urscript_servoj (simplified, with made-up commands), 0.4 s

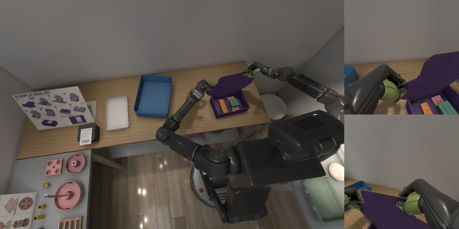R joints 76 56 -78 100 84 -26 47, 575 -124 274, 8 72 -69, 97 9 22, 0, tips 17 41 124, 22 54 125, 9 52 124, -10 41 58, -21 41 52. L joints 51 43 -55 104 49 -51 73, 556 87 181, 6 -64 -77, -100 -9 0, 0, tips 15 -39 124, 24 -51 126, 2 -51 124, -10 -41 58, -21 -40 53. Torso joints 459. Base. Camera -32 396 1130, 41 -3 -91, -14 -99 -3
right: servoj([1.3179, 0.9703, -1.3598, 1.7388, 1.4666, -0.4576, 0.8245])
right: rq_move(255)
right: set_thumb([0.017, 0.041, 0.124])
right: set_index([0.022, 0.054, 0.125])
right: set_middle([0.009, 0.052, 0.124])
right: set_ring([-0.010, 0.041, 0.058])
right: set_little([-0.021, 0.041, 0.052])
left: servoj([0.8830, 0.7464, -0.9580, 1.8148, 0.8591, -0.8914, 1.2699])
left: rq_move(255)
left: set_thumb([0.015, -0.039, 0.124])
left: set_index([0.024, -0.051, 0.126])
left: set_middle([0.002, -0.051, 0.124])
left: set_ring([-0.010, -0.041, 0.058])
left: set_little([-0.021, -0.040, 0.053])
set_torso([0.459])
set_base([0.000, 0.000, 0.0000])

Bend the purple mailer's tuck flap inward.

right: servoj([1.0680, 1.0481, -1.2147, 1.8835, 0.9582, -0.2164, 1.0596])
right: set_thumb([0.018, 0.073, 0.108])
right: set_index([0.020, 0.038, 0.118])
right: set_middle([0.005, 0.039, 0.117])
right: set_ring([-0.011, 0.041, 0.057])
left: servoj([0.8834, 0.7458, -0.9588, 1.8134, 0.8599, -0.8919, 1.2680])
left: set_thumb([0.019, -0.072, 0.108])
left: set_index([0.018, -0.033, 0.117])
left: set_middle([0.005, -0.039, 0.117])
left: set_ring([-0.010, -0.042, 0.056])
left: set_little([-0.021, -0.041, 0.052])
set_base([0.000, 0.000, 0.0001])
